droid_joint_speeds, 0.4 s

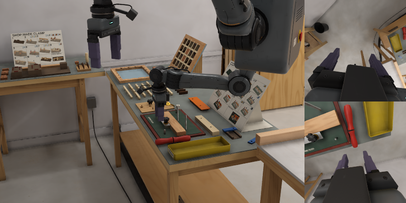R joints 15 -2 -20 84 18 -99 143, 502 -125 153, 0 0 -100, -63 78 0, 48. L joints 0 135 4 111 -74 43 119, 371 466 593, 0 0 -100, 0 -100 0, 94. Torso joints 742. Base. Camera -260 1364 883, 44 -82 -36, -89 -46 -2

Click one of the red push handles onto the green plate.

[0.04, 0.02, -0.09, -0.15, 0.02, 0.07, 0.05, 0.53, 0.00, 0.00, 0.00, 0.00, 0.00, 0.00, 0.00, 0.00, 0.000, 0.000, 0.000, 0.000]
